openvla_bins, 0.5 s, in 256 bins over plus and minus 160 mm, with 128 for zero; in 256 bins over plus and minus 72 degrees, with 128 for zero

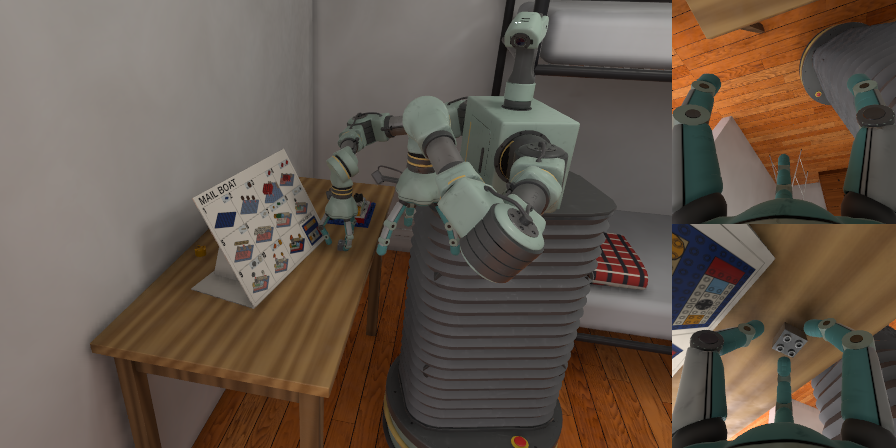R 14 52 1448, -2 89 45, 99 7 -9, 53, tips 0 -34 146, 30 17 146, -30 18 146. L 159 30 972, -2 90 44, -3 -44 90, 142, tips 0 82 147, 71 -41 147, -71 -41 147. Base. Camera 714, 2 -90 -44

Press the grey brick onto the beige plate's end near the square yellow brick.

128 128 128 128 128 128 36 128 143 128 116 121 128 140 121 128 128 128 128 128 128 128 255 128 128 128 128 128 128 128 128 128 128 128 128
